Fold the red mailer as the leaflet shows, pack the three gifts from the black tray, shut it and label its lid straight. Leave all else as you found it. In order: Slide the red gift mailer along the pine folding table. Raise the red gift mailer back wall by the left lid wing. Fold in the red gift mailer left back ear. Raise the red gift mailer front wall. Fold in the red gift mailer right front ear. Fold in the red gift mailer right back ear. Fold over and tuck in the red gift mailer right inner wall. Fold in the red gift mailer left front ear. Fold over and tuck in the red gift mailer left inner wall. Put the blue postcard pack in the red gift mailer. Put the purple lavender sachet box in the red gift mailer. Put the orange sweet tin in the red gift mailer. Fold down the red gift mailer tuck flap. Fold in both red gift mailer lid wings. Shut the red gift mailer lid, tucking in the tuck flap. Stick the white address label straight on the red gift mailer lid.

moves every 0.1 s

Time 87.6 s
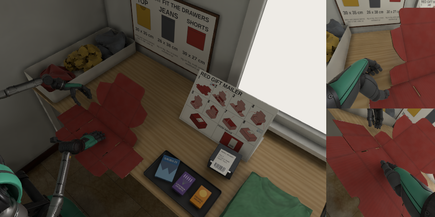C549 R409769415501600501534499594030t555604574i527644596m504654602r483645597l460623585e398736308 L391757488541583462433499425059t515490624i521416625m504416625r487415622l472413609e287709439

L498506497507503502500e494497501
Rm500486513
hold
hold
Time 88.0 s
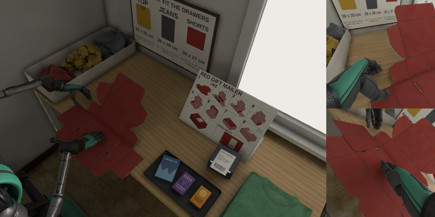C549 R409769415501600501534499594030t555604574i527644596m504653602r483645597l460623585e398736308 L391758488539585464432501426059t515490624i521416625m504416625r487415622l472413609e286708439

L514504492496499497500
L526506482493499494500
L521502471493500493500
L504494466495500494500
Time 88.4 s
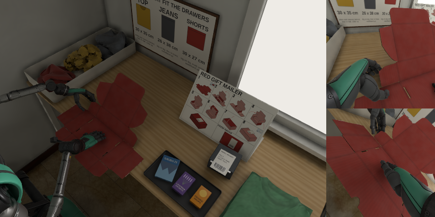C549 R409769415501600501534499594030t555604574i527644596m505653602r483645597l460623585e398736308 L398758479546579458433500426059t515490624i521416625m504416625r487415622l472413609e289711437

Rm500486513 L488489462497500496500
L482487461
L492489459
L508493458
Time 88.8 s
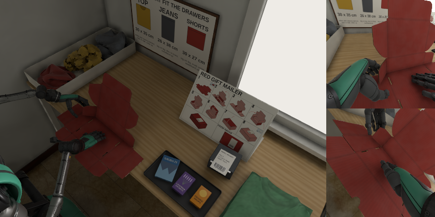C549 R409769415501600501534499594030t555604574i527644596m504653602r483645597l460623585e398736308 L394753463548577458433501426060t515490624i521415625m504416625r487415622l472413609e276710434

L525498462
L530504470t500496500i500504500m500503500r500503500l500502500
L505506485t500490500i500509500m500508500r500508500l500508500
L473506498501502500500t500497500i500504500m500505500r500506500l500506500
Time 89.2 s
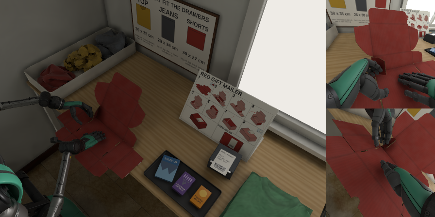C549 R409769415500600501534499594030t555604574i527644596m505653602r483645597l460623585e398736308 L399755453547577457433500426048t515484624i521421625m504421625r487421622l472419610e279715431

L461502502506506501500t500491500i500504500r500505500l500505500
L469497500510511500500t501481497i500509499m500504499r500504500l500504500
L479493498513513500500t502470492i500515497m500507498r500504500
L484491498513514501500t503472491i500516497m500510498r500503500l500503500
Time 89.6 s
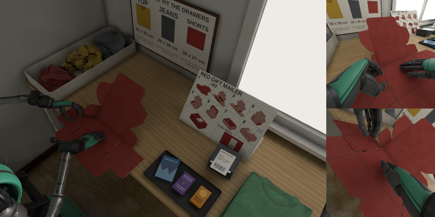C549 R409769415501600501534499594030t555604574i527644596m504653602r483645597l460623585e398736308 L386753453542583463423511437016t516461620i521433623m504427624r488426622l472424610e267706433

L490489499512515501500t502484495i500511498m500509499r500502500
L495489502511516501500t498522507i500492503m500499502
L500489502510516502500t497527508
L503489503510516502500
